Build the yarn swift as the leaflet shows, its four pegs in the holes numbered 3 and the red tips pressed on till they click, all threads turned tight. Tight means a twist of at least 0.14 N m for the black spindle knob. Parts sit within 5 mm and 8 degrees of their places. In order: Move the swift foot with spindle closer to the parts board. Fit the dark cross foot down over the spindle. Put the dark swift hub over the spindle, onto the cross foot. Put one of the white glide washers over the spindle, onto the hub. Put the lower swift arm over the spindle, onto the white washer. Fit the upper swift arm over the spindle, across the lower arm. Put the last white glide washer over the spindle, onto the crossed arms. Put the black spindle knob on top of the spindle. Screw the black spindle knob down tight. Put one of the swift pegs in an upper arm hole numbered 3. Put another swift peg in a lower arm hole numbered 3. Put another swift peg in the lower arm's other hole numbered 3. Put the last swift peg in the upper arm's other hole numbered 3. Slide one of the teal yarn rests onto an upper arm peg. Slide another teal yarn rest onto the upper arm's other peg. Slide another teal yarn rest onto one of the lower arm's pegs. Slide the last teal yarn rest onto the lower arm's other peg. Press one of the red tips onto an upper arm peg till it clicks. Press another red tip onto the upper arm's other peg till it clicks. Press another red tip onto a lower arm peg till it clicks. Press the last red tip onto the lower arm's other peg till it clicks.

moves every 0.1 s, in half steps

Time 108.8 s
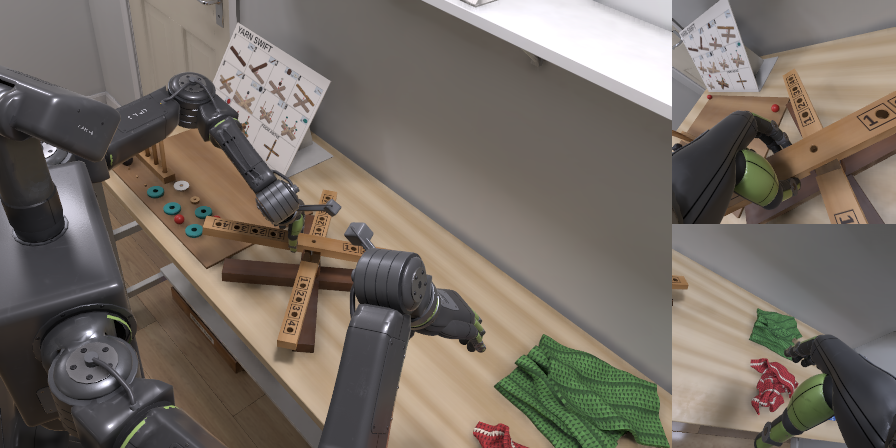C542 R546659373500600500589500546096t515488623i521606624m504606625r487607622l472604602e506653299 L496718481508600499496499400032t514477624i524430625m506430625r490457556l478458551e440652508

hold
hold
L495498503
hold
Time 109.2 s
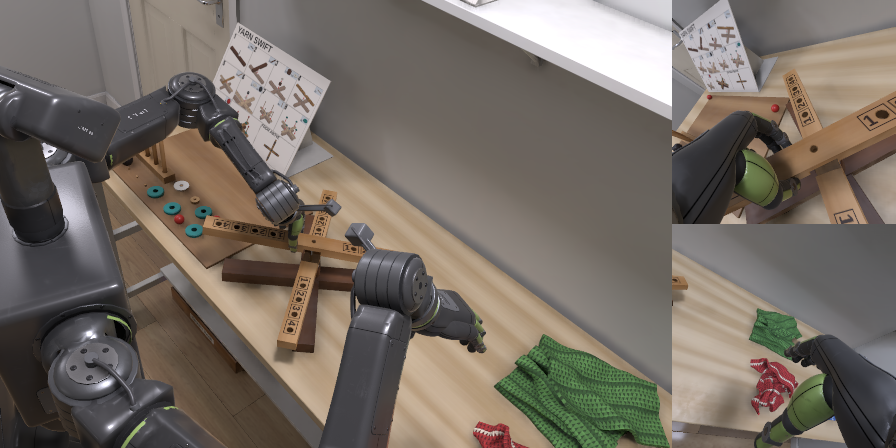C542 R546659372500600500589500546096t515488623i521606624m504606625r487607622l472604602e506653299 L496718481508600499496499400032t514477624i524430625m506430625r490457556l478458551e440652508

hold
L496496502
hold
hold
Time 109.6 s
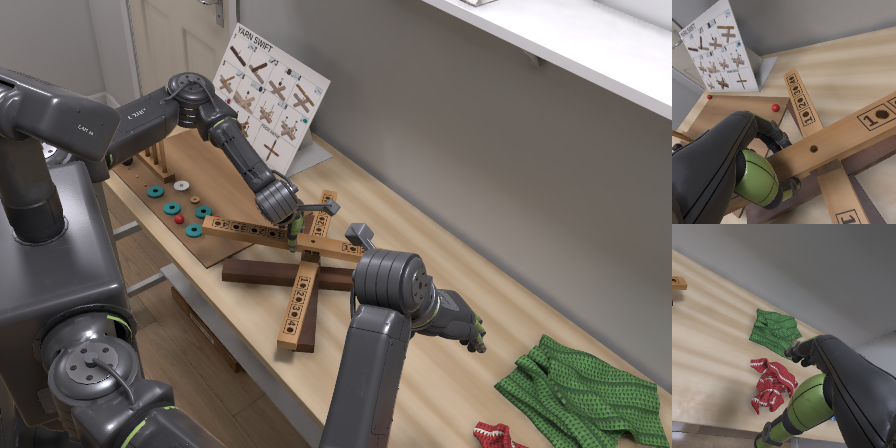C542 R546659372500600500589500546096t515488623i521606624m504606625r487607622l472604602e506653299 L496718481508600499496499400032t514477624i524430625m506430625r490457556l478458551e439652508

L498498501501500497500
L497502503500504496500
L495506504498506492500
L495508504500508491500
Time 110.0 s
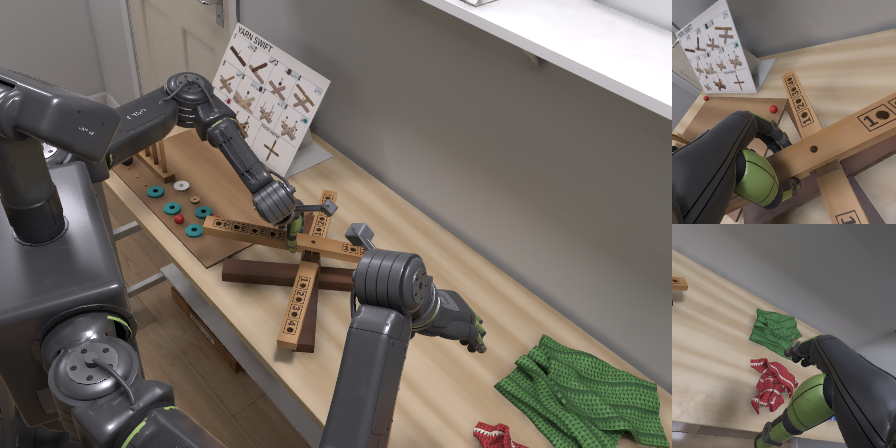C542 R546659372500600500589500546096t515488623i521606624m504606625r487607622l472604602e506653299 L496719481511599498494499400032t514477624i524430625m506430625r490457556l478458551e438653509

L495506504500508491500
L495506504500508491500
L495506504500508491500
L497506503498508492500
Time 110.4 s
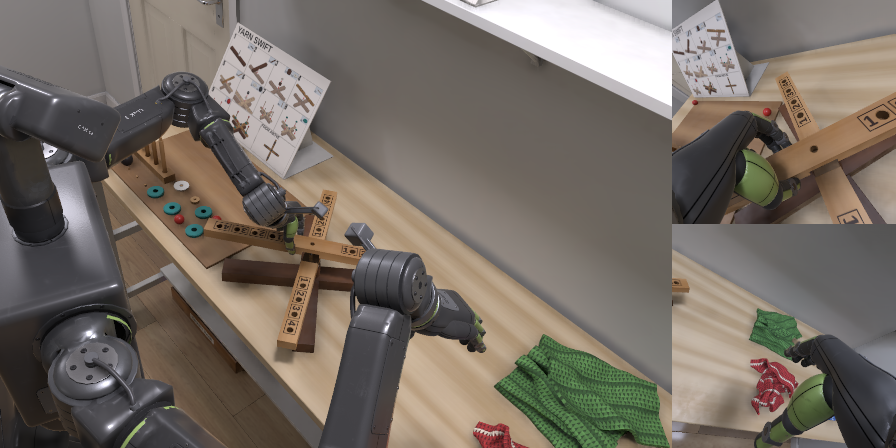C542 R546659372500600500589500546096t515488623i521606624m504606625r487607622l472604602e506653299 L496721482517599498488500401032t514477624i524431625m506430625r490457556l478458551e435654511

L496506502499506494500
L496508502
L498508501
L498508501t506463486
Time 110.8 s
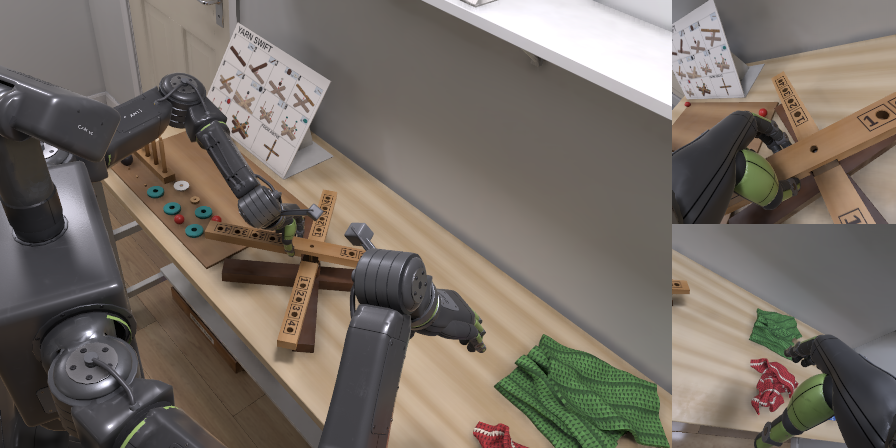C542 R546659373500600500589500546096t515488623i521606624m504606625r487607622l472604602e506653299 L496724482519598497485500401032t514477624i524431625m506430625r490457556l478458551e434656512

L497508499
L498508501
L498508501
L496508502
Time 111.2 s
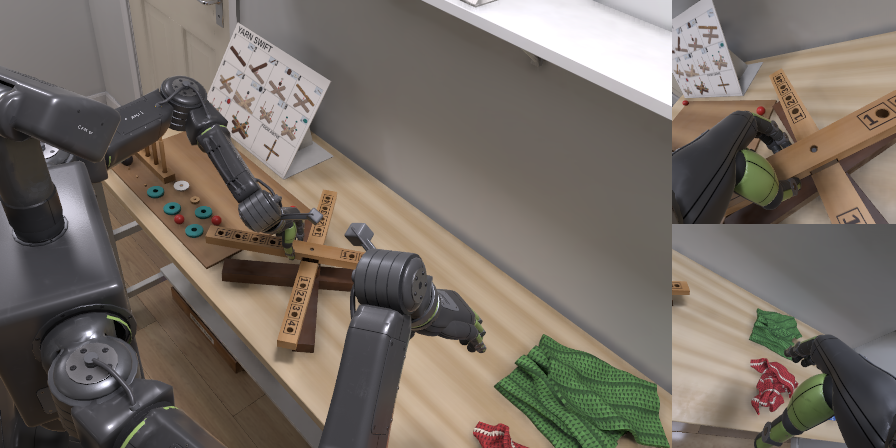C542 R546659372500600500589500546096t515488623i521606624m504606625r487607622l472604602e506653300 L496726482519598497485500401032t515477624i524431625m506430625r490457556l478458551e434657511

L496508502
L498508501
L498510501
L498510501
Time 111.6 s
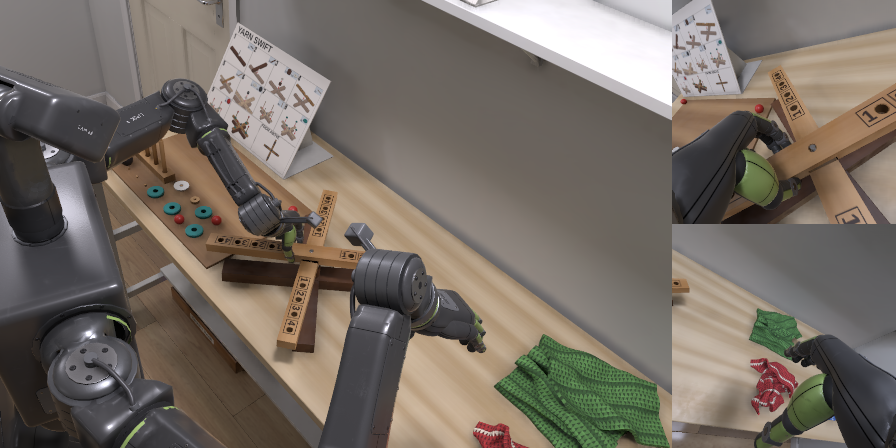C542 R546659372500600500589500546096t515488623i521606624m504606625r487607622l472604602e506653300 L496728482519598497485500401032t515477624i524431625m506430625r490457556l478458551e434659511

L498508501e504498498
L498508501
L498508501
hold
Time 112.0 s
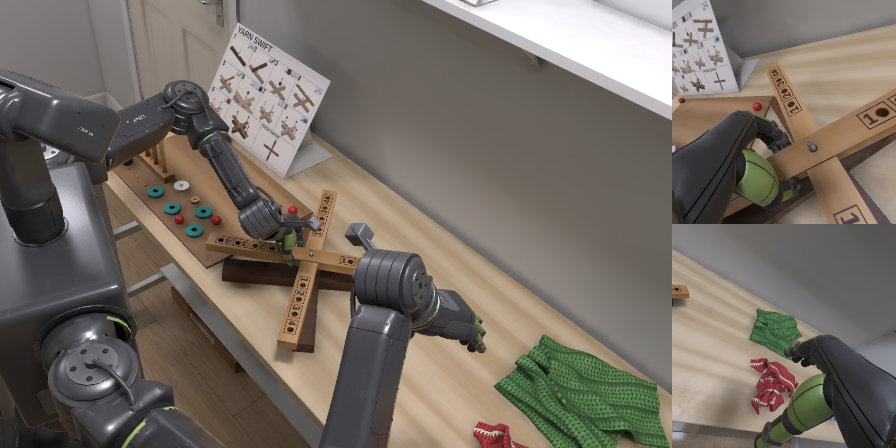C542 R546659372500600500589500546096t515488623i521606624m504606625r487607622l472604602e506653300 L496731482519598497485500401032t515477624i524431625m506430625r490457556l478458551e435659511

L496500502
L498496501
hold
hold
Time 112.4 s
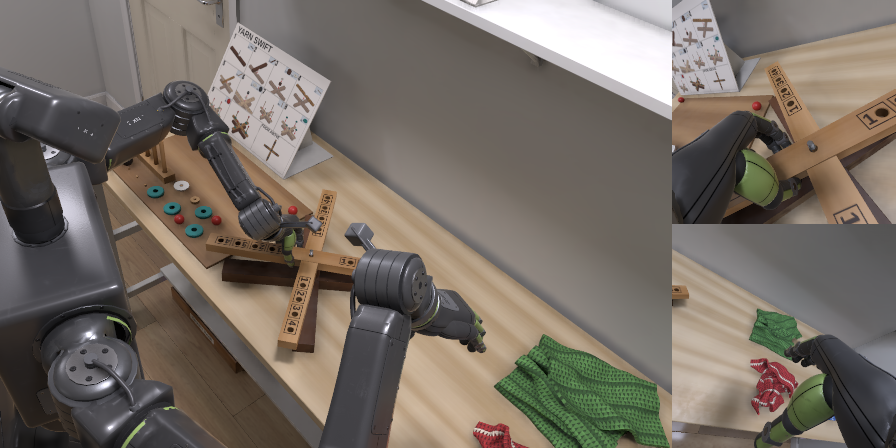C542 R546659372500600500589500546096t515488623i521606624m504606625r487607622l472604602e506653300 L496731482519598497485500401032t515477624i524431625m506430625r490457556l478458551e435659511

hold
L498498501
hold
L498500501t503474493i499513497m499511497
Lt501494499i500503499m500503499
Lt500502500i500498500m500499500
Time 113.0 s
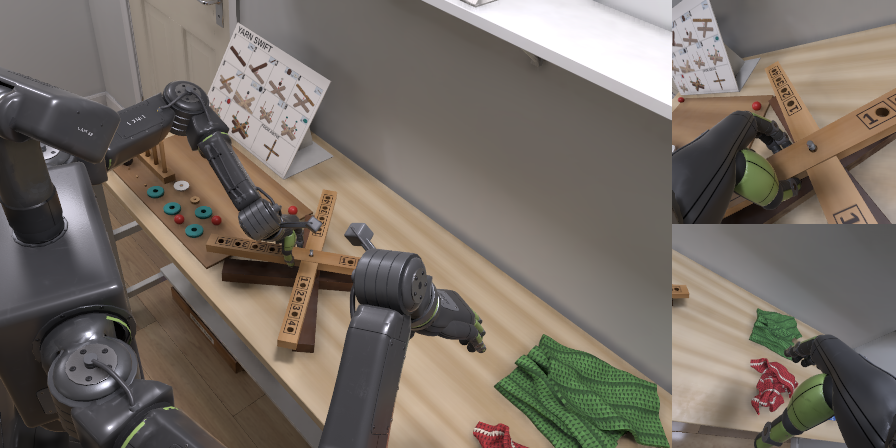C542 R546659372500600500589500546096t515488623i521606624m504606625r487607622l472604602e506653300 L496731482519598497485500401033t515478624i524430625m506430625r490457556l478458551e435659511

Lt500503500i500496500m500497500
Lt500507500i500493500m500493500r500501501l500500501
Li500493500m500492500r500502504
L496498500t501504500i500497500m500496500r500501503l501502505
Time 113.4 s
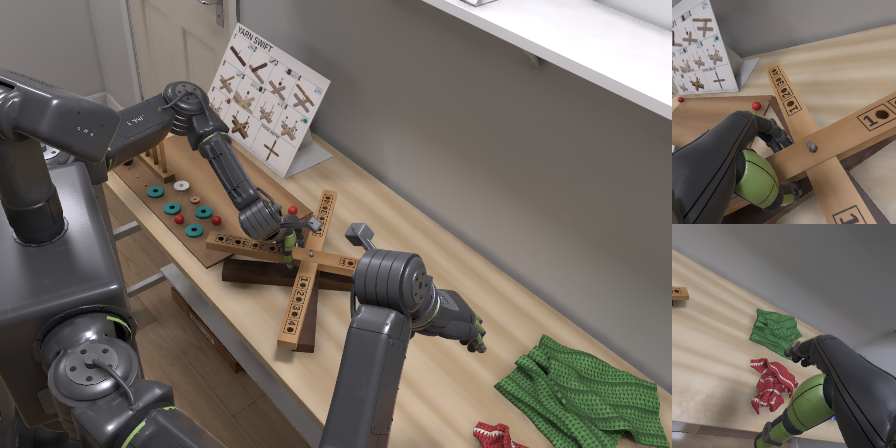C542 R546659372500600500589500546096t515488623i521606624m504606625r487607622l472604602e506653300 L496731482519598497485500401045t515484624i524424625m506424625r490458557l478458552e435659511

Lt501500500r500502506l500501503
L496492502t501500500i500499500m500499500r500500504l501503504
L498478501m500499500r500501503l501502503
L496458502r500500502l501501503
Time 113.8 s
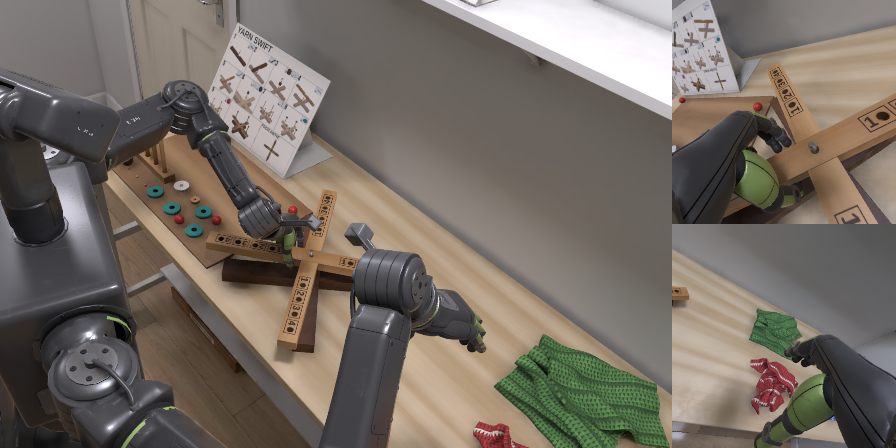C542 R546659372500600500589500546096t515488623i521606624m504606625r487607622l472604602e506653300 L496729482519598497485500401048t515485624i524422625m506422625r490459562l479461557e435659511

L490438507r500500502
L476434520500502500500t499500500r500500502
L452458544501508502500r500500502l500500501e436472532
L433488564503514505500l500500501e406480544
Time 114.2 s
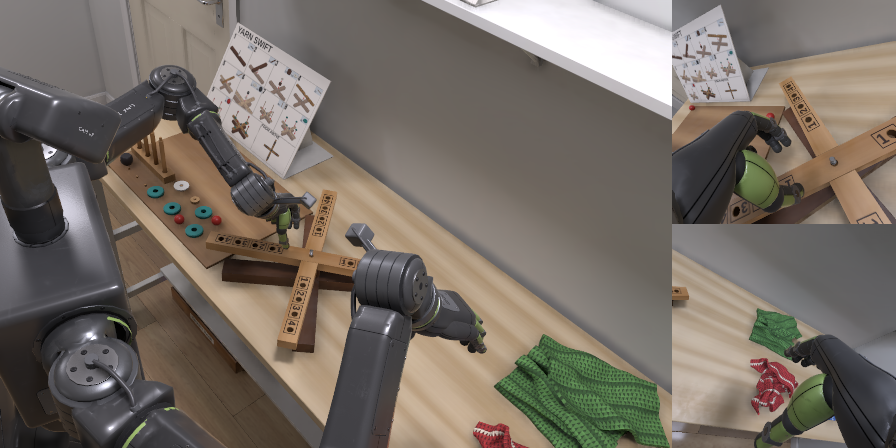C542 R546659372500600500589500546096t515488623i521606624m504606625r487607622l472604602e506653300 L491718487519598497483500402048t515485624i524422625m506422625r490459565l479461558e426652516

L424506573503518505500r500501501e389496541
L422512574503516505500e385502532
L421516572503516505500e377504524
L423512571503516505500
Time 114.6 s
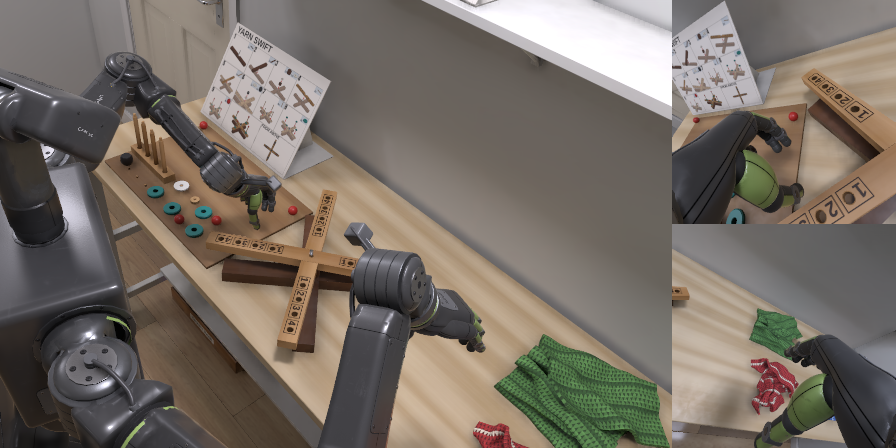C542 R546659373500600500589500546096t515488623i521606624m504606625r487607622l472604602e506653300 L474721502515599496470501405049t515485624i524422625m506421625r490460566l479461559e401652523

L421512572503514505500
L422516569503514505500
L422514569503516505500
L422514569503516505500
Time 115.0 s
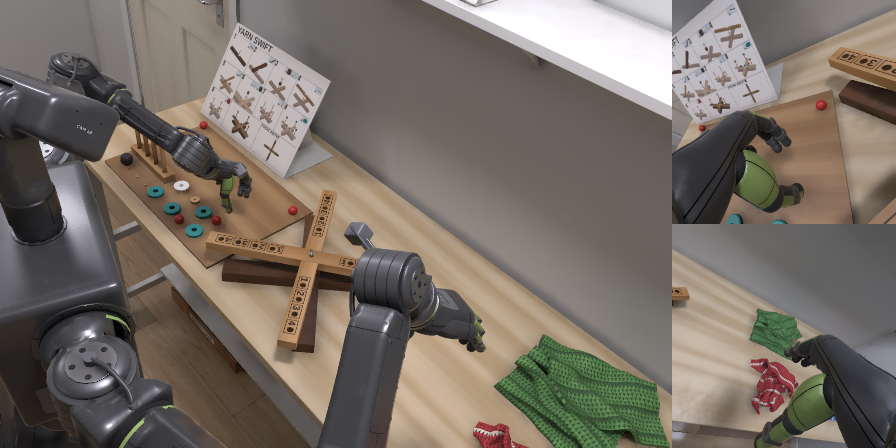C542 R546659373500600500589500546096t515488623i521606624m504606625r487607622l472604602e506653300 L460724515511599496461501408049t515485624i524422625m506421625r490460566l479461559e373655521

L420514570503514505500
L420514570503514505500
L422512569503516505500e412516453
L422512569503516505500e423516454
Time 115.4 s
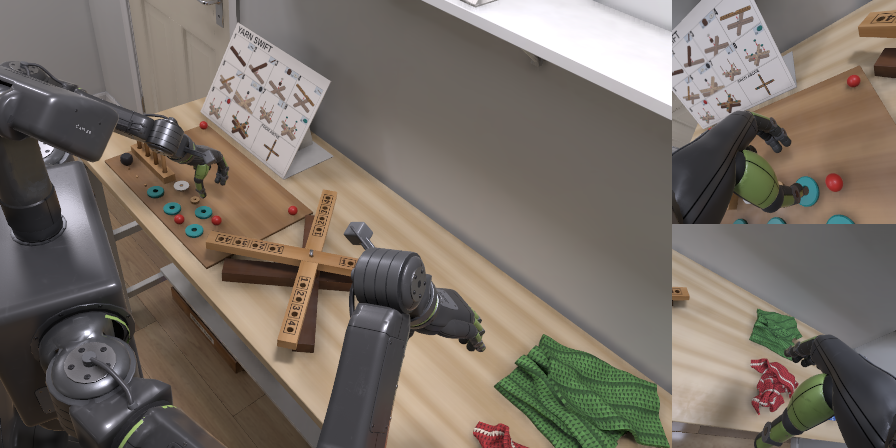C542 R546659373500600500589500546096t515488623i521606624m504606625r487607622l472604602e506653300 L441727532507600496449500414049t515485624i524422625m506421625r490460566l479461559e352657512

L422512569503516505500e435514455
L423512567503514505500e450500464
L431512561503514505500e465496472
L442510551502512504500
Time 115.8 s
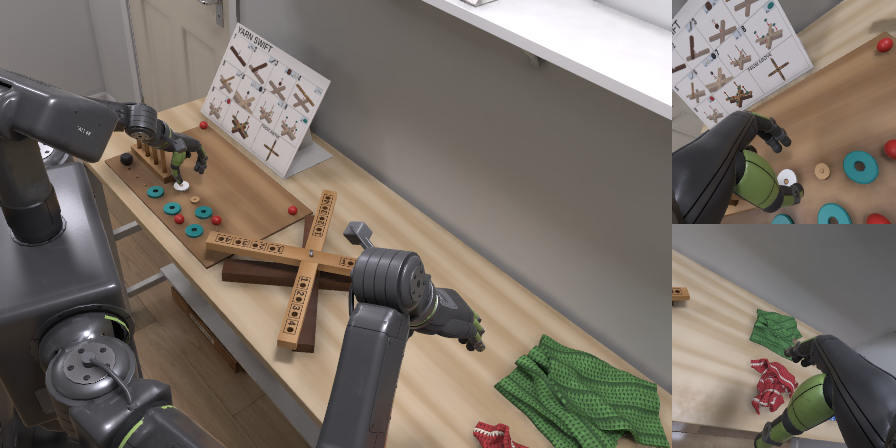C542 R545659373500600500589500546096t515488623i521606624m504606625r487607622l472604602e506653300 L425731546503600498440500420049t515485624i524422625m506421625r490460566l479461559e341659504

L458506537501508502500
L471504522501506502500
L487500510
hold
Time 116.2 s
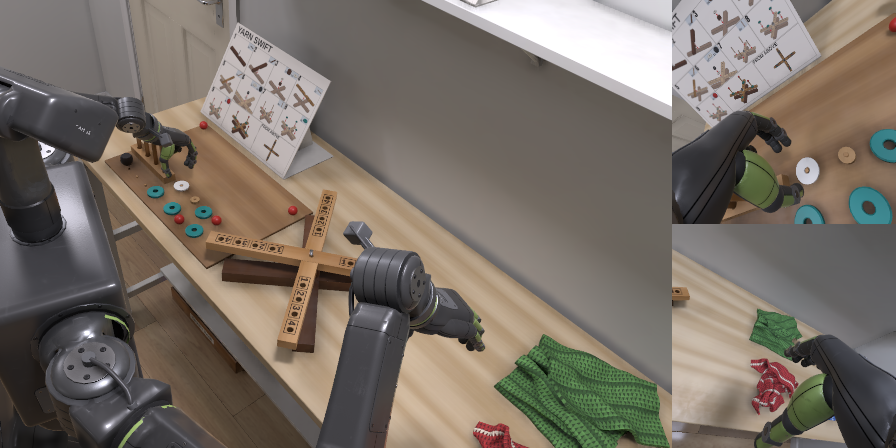C542 R545659373500600500589500546096t515488623i521606624m504606625r487607622l472604602e506653300 L419732553502600498436500423049t515485624i524422625m506421625r490460566l479461559e338658503

hold
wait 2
L501498497
L502498495
hold
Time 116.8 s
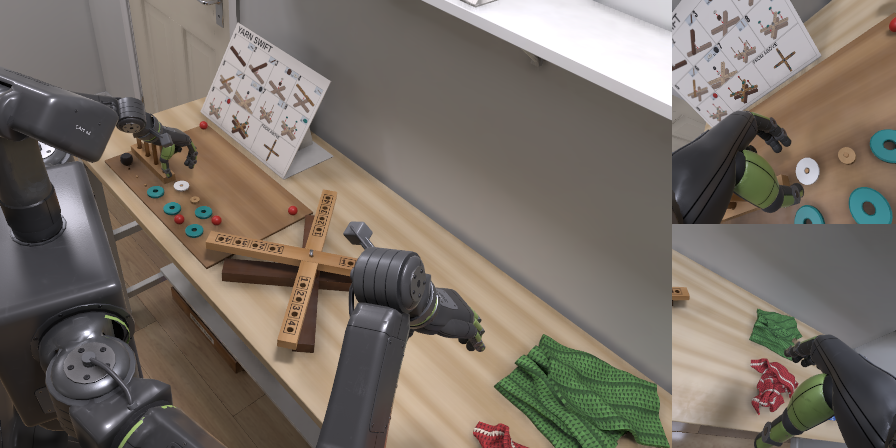C542 R545659373500600500589500546096t515488623i521606624m504606625r487607622l472604602e506653300 L419732552502600498436500423049t515485624i524422625m506421625r490460566l479461559e339658503

hold
L499512498
L500524500501500502500
L500534500
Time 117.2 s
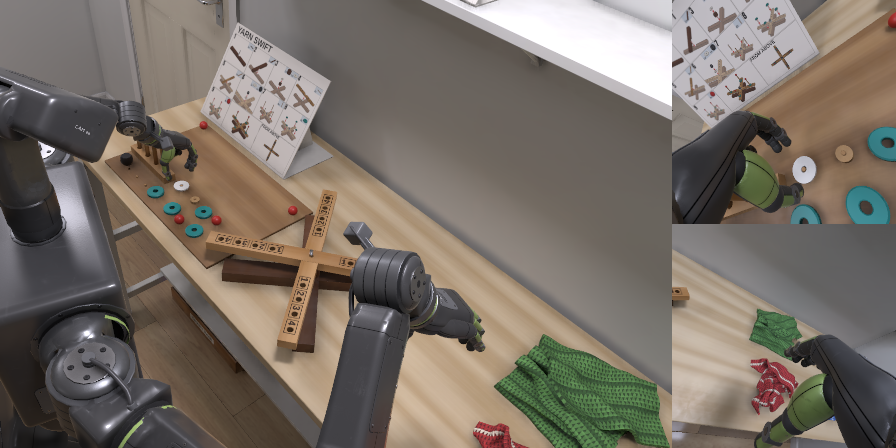C542 R545659373500600500589500546096t515488623i521606624m504606625r487607622l472604602e506653300 L419735552502600498436500423049t515485624i524422625m506421625r490460566l479461559e340658504

L501540497
L499538498
L500530500
L499520498e506508504
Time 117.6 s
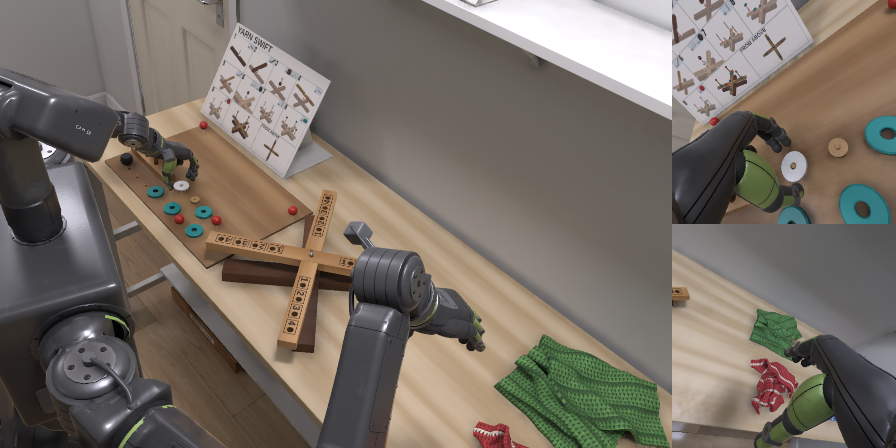C542 R545659373500600500589500546096t515488623i521606624m504606625r487607622l472604602e506653300 L419743552501600498436499423049t515485624i524422625m506421625r490460566l479461559e343658506

L499514498
hold
hold
hold
Lt500495500i500505500m500505500
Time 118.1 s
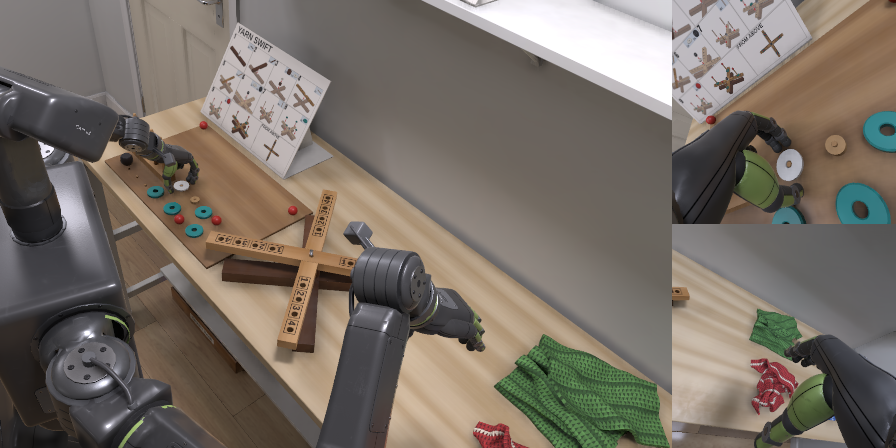C542 R545659373500600500589500546096t515488623i521606624m504606625r487607622l472604602e506653300 L419745552501600498436499423049t515485624i524422625m506421625r490460566l479461559e343659507

hold
Lt500495500m500505500
Lt500496500i500505500m500505500
Lt500496500i500505500m500505500
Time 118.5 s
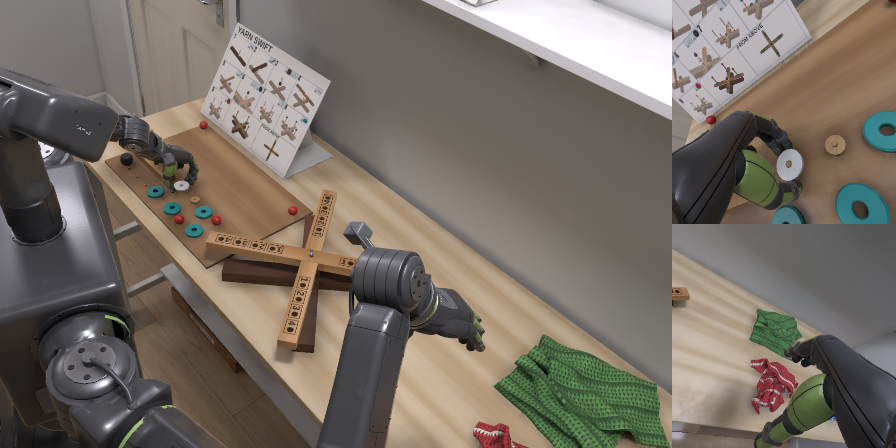C542 R545659373500600500589500546096t515488623i521606624m504606625r487607622l472604602e506653300 L419745552501600498436499423038t515480624i524427625m506427625r490460566l479461559e343659507

Lt500496500m500505500
Lt500501500i500505500m500505500
Lt500496499i499501500m500501499
Lt501490498i499503499m500503498r500499498l500499498
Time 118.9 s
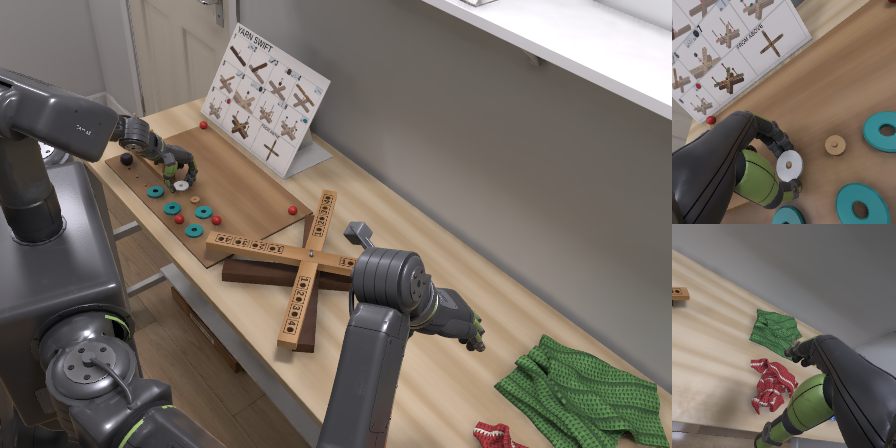C542 R545659373500600500589500546096t515488623i521606624m504606625r487607622l472604602e506653300 L419745552501600498436499423034t515480625i524431626m506431626r490460566l479461559e343659507

Lt501484497i499505499m500505498r500500497l501500497
Lt501485497i499506498l501499497
Li499507498m500507498r500500497l501499498
Lt501486497i499508498m500508498r500500497l501499498
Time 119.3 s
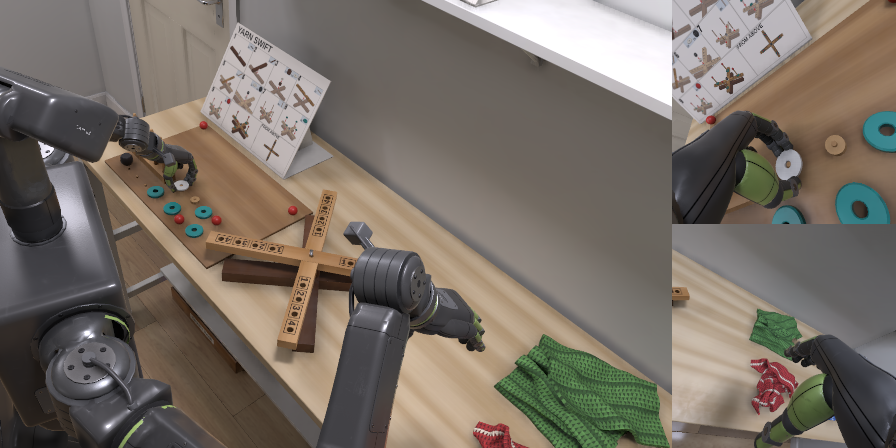C542 R545659373500600500589500546096t515488623i521606624m504606625r487607622l472604602e506653300 L419745552501600498436499423032t515477624i524430625m506430625r490460563l479460556e343659507

Ll500500498
Lr500500497l500500498
L499490498
L499474498t500486497i499507499r500499497l500499498
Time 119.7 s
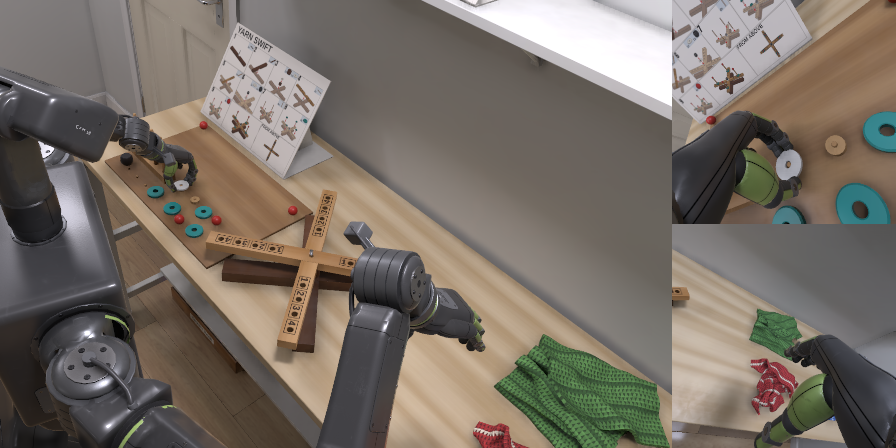C542 R545659373500600500589500546096t515488623i521606624m504606625r487607622l472604602e506653300 L419744552501600498436499423031t515477624i524431625m507431625r490460559l479460554e343659506

L506452493
L515434484
L533430471500502500500r499499498l500499498
L552436456500504500500
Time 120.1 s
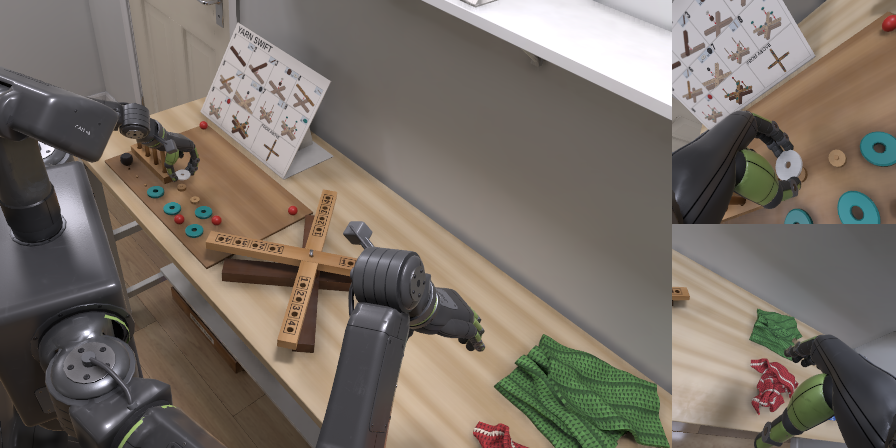C542 R545659373500600500589500546096t515488623i521606624m504606625r487607622l472604602e506653300 L423732549501600498436500423031t515477624i524431625m507431625r490459557l479459552e340658504

L567444445500506500500
L572450440501506502500t501486497r500498499
L573456439501506502500
L575462439500506500500
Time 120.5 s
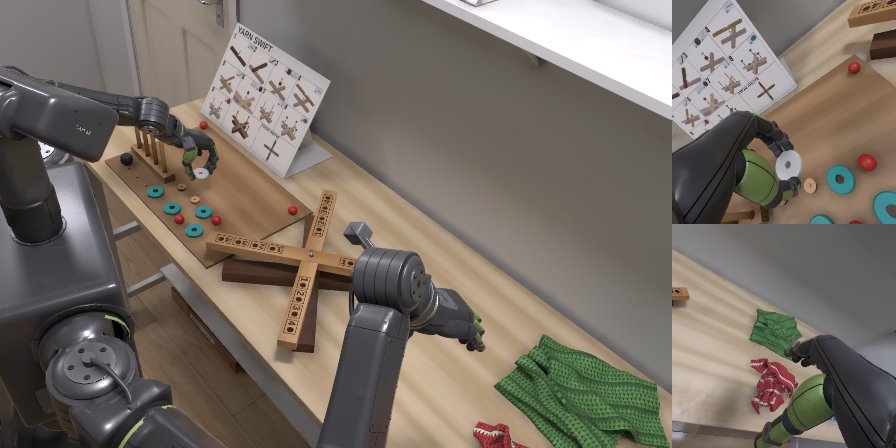C542 R545659373500600500589500546096t515488623i521606624m504606625r487607622l472604602e506653300 L437722537500600499432499426031t515477624i524431625m507431625r490457556l478458551e347657509

L576468436499506498500
L579474433500508500500
L581480432500508500500
L579488433500508500500
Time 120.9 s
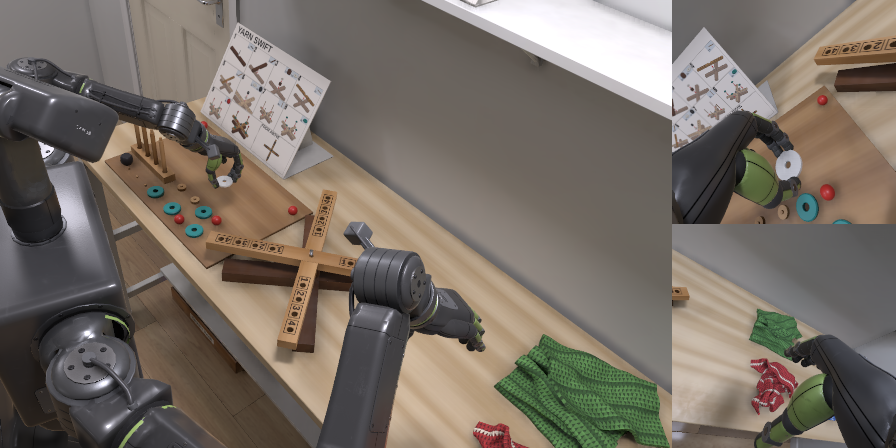C542 R545659373500600500589500546096t515488623i521606624m504606625r487607622l472604602e506653300 L454716523500600499429499430031t515477624i524431625m507431625r490457556l478458551e362656517

Re498500501 L581494432500508500500e597486532
Re498500501 L579498433499508498500e604484525
L579498433499508498500e607488517
L576500432500508500500e606490510
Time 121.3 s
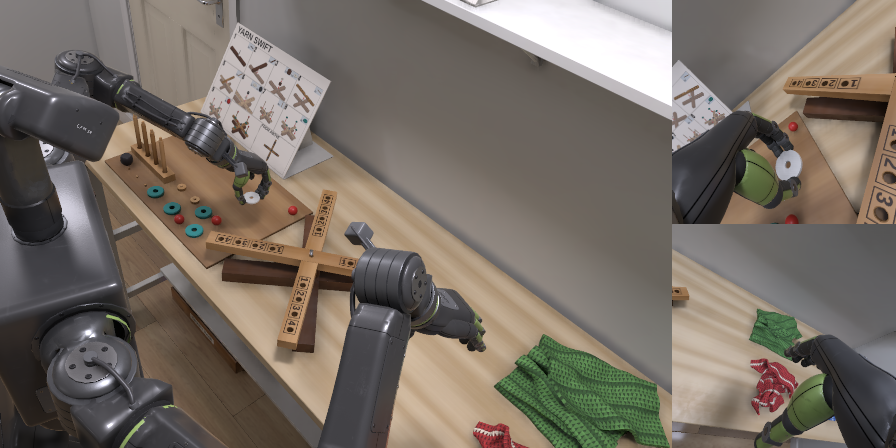C542 R546659373500600500589500546096t515488623i521606624m504606625r487607622l472604602e506653300 L469716511500600499425499434031t515477624i524431625m507431625r490457556l478458551e383653523

L577502429500508500500
L578504431500506500500
L578508431499506498500
L577510433499506498500e604500478
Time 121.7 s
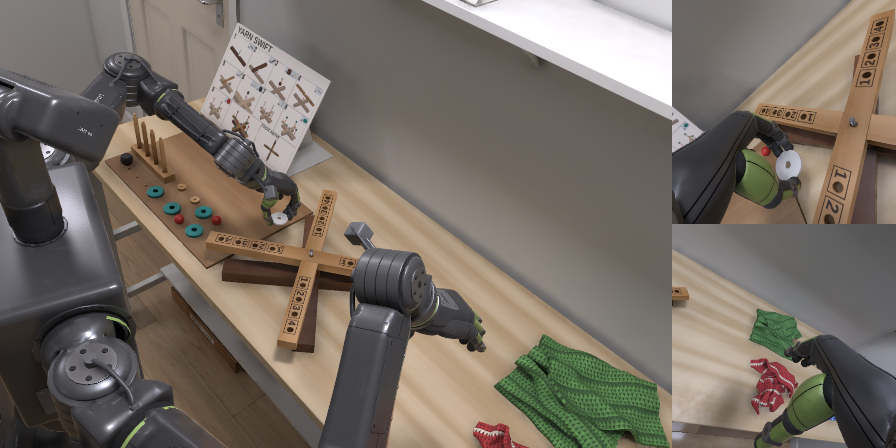C542 R546659373500600500589500546096t515488623i521606624m504606625r487607622l472604602e506653300 L489717495499600499422499438031t515477624i524431625m507431625r490457556l478458551e408652522

L572510436500506500500
L565510441500506500500
L551510454500506500500
L536506468
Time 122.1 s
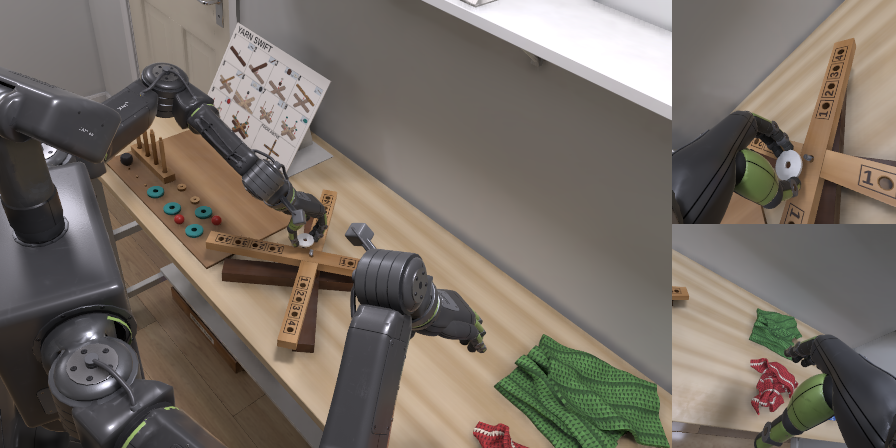C542 R546659372500600500589500546096t515488623i521606624m504606625r487607622l472604602e506653300 L503720483498600499419498442031t515477624i524431625m507431625r490457556l478458551e426653516

L518502481499502498500
L506500493
hold
hold
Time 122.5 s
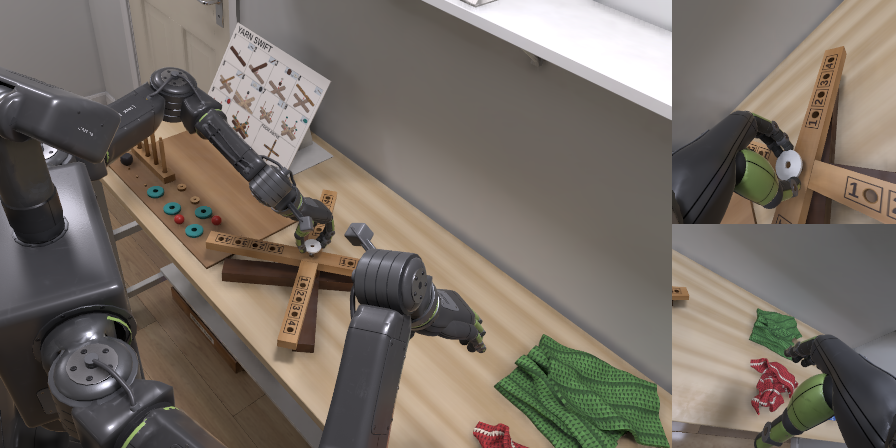C542 R546659372500600500589500546096t515488623i521606624m504606625r487607622l472604602e506653300 L506721480499600499418498442031t515477624i524431625m507431625r490457556l478458551e429654514

Lt502486497m499508497
hold
hold
L495498503
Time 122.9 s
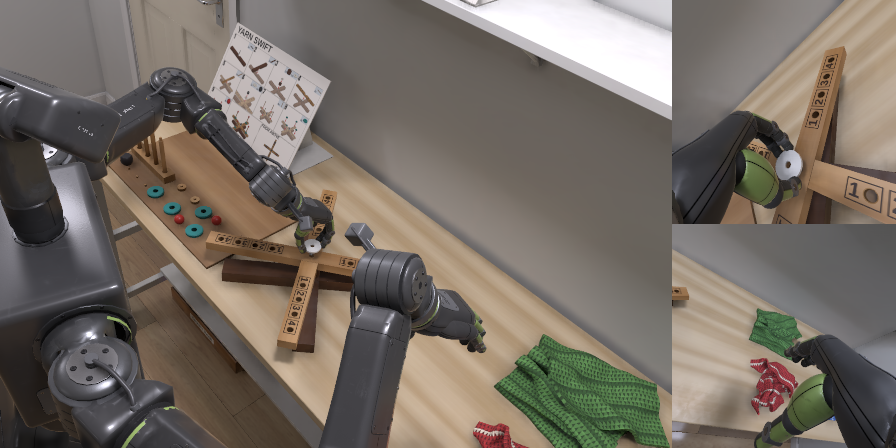C542 R546659372500600500589500546096t515488623i521606624m504606625r487607622l472604602e506653300 L506721480499600499418499442031t515477624i524431625m506431625r490457556l478458551e429654514

hold
hold
L496498502
hold
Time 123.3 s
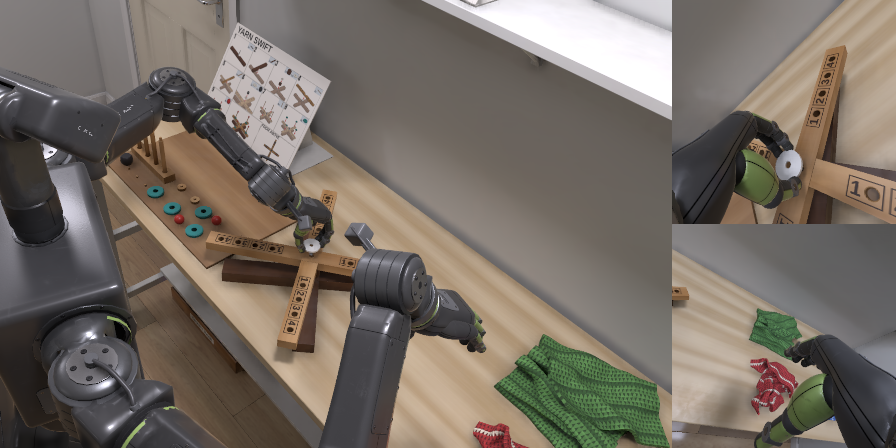C542 R546659372500600500589500546096t515488623i521606624m504606625r487607622l472604602e506653300 L506721481499600499418499442031t515477624i524431625m506431625r490457556l478458551e429654515

L498500501
L499502498
L501506497497500499500
L499508498
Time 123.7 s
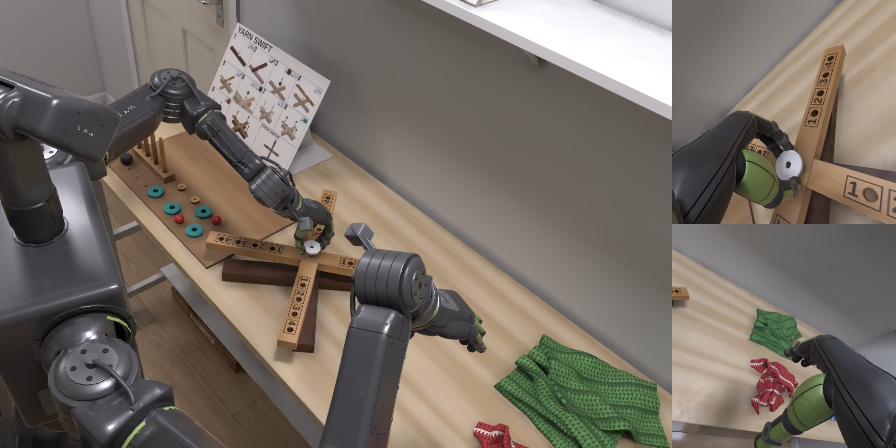C542 R546659372500600500589500546096t515488623i521606624m504606625r487607622l472604602e506653300 L506722480499600498418498442031t515477624i524431625m506431625r490457556l478458551e429655515

L498506501499500498500
L498504501
L497504499
Lt500486497m500507498
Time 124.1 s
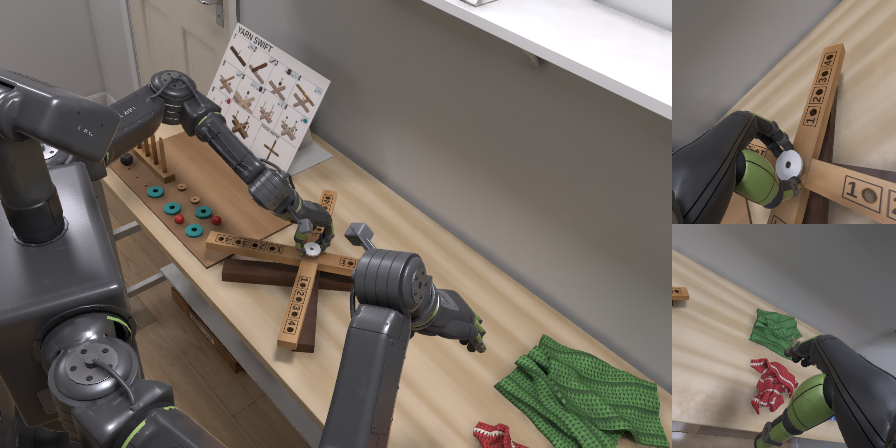C542 R546659373500600500589500546096t515488623i521606624m504606625r487607622l472604602e506653300 L506723480500600498418499442031t515477624i524431625m506431625r490457556l478458551e429656515

L497502499e505494497
L498502501
L498502501
L496502502
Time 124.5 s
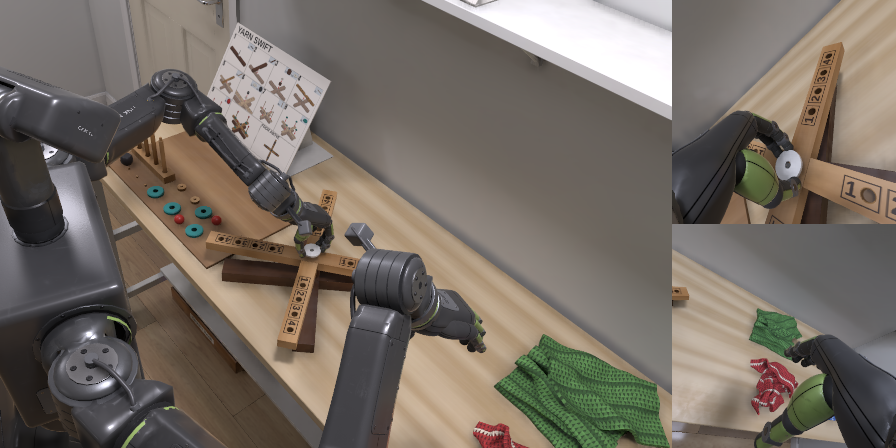C542 R546659372500600500589500546096t515488623i521606624m504606625r487607622l472604602e506653300 L506724480500600498418498442031t515477624i524431625m506431625r490457556l478458551e429655514

L496502502
L498504501
L498508501
L498510501
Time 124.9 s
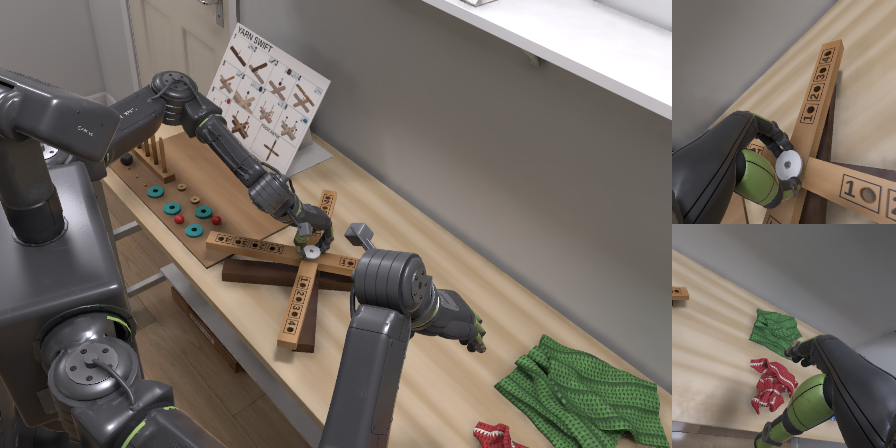C542 R546659372500600500589500546096t515488623i521606624m504606625r487607622l472604602e506653300 L506726480500600498418498442031t515477624i524431625m506431625r490457556l478458551e429656514

L498510501
hold
L496498502
hold
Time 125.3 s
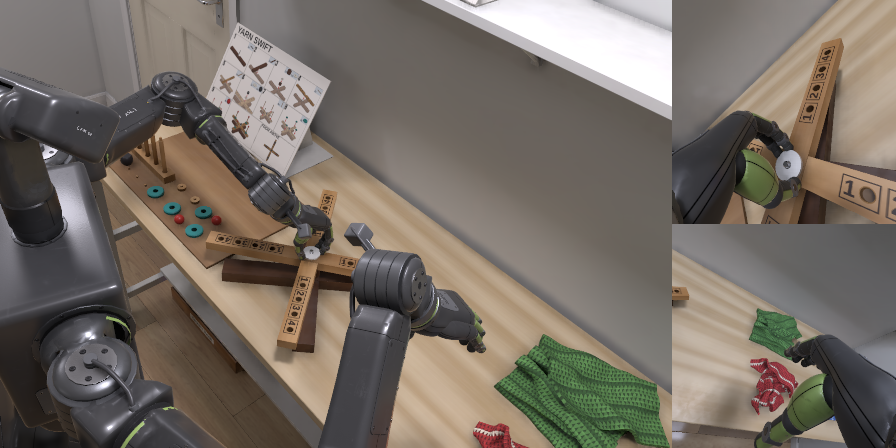C542 R546659372500600500589500546096t515488623i521606624m504606625r487607622l472604602e506653300 L506726480500600498418498442031t515477624i524431625m506431625r490457556l478458551e429656514

L498498501
hold
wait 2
Lt500492499i499504499m500504499
Lt500499500i500501500m500501500
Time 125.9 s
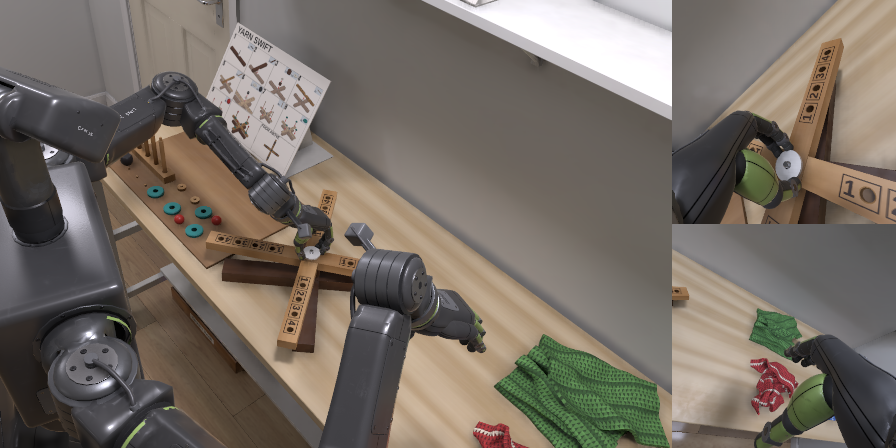C542 R546659372500600500589500546096t515488623i521606624m504606625r487607622l472604602e506653300 L506726480500600498418498442032t515478625i524431625m506431625r490457556l478458551e429656514

Lt500502500i500498500m500498500
Lt500504500i500496500m500496500
Lt500506500i500492500m500492500r500501502l500501501
Lm500493500r500502504l500501503
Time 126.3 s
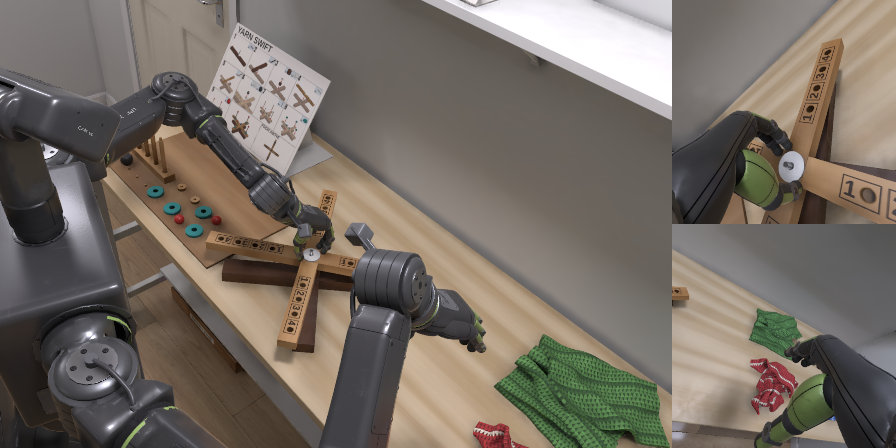C542 R546659372500600500589500546096t515488623i521606624m504606625r487607622l472604602e506653300 L506726480500600498418498442042t514483625i524426626m506426625r490457556l478459551e429656514

Lt500502500r500503505l501502506
Lm501497500r500501506l500501504
L497490499t501500500i500498500m501497500r500501504
L497474499m501497500l500500502
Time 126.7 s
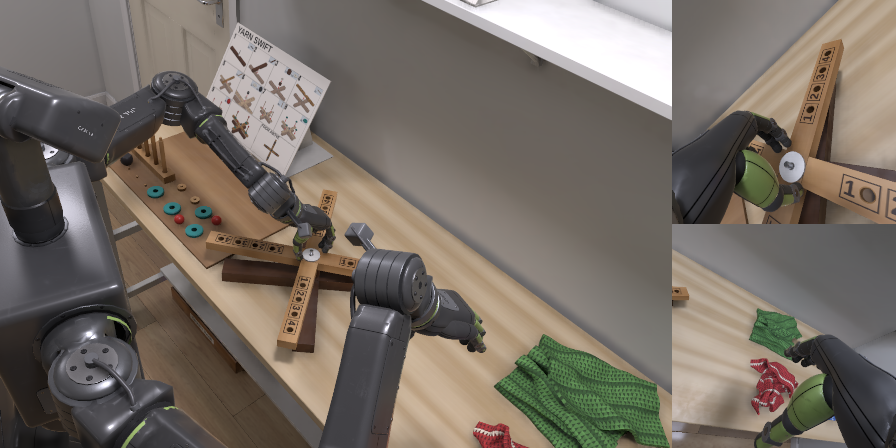C542 R546659373500600500589500546096t515488623i521606624m504606625r487607622l472604602e506653300 L506725480500600498418498442047t515484625i524422626m507421625r490460563l478460556e429656514

L494452505t501500500i499500500m500500501r500500502
L482430513i500501500m500502500r500500502
L463426526500494500500t500499500i500501500r500500502l500500502
L438446547500482500500r500500502e438472524
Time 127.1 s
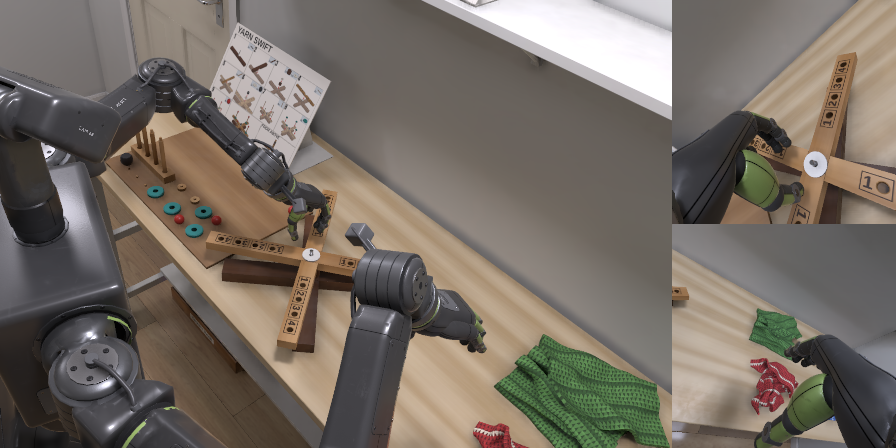C542 R546659372500600500589500546096t515488623i521606624m504606625r487607622l472604602e506653300 L501711484500600498420499440046t515484625i524423626m507422625r490460565l478460558e424650517

L420464559500476500500e425480524
L413472565500476500500l501500501e412488525
L412474567500476500500
L414474566501476502500l501501501
